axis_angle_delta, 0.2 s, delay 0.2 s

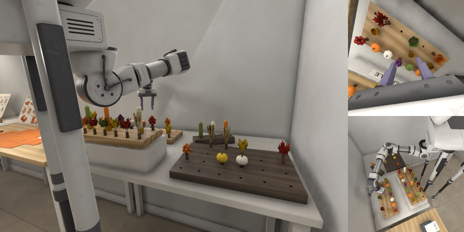R 653 382 186, -7 2 -100, 93 -36 -7, 54. Base. Camera 49 -531 382, 65 72 -23, 73 -68 -5

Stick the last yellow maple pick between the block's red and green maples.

position: 0.7 -11.0 0.1; rotation: -0.27 -0.96 0.00 0.4
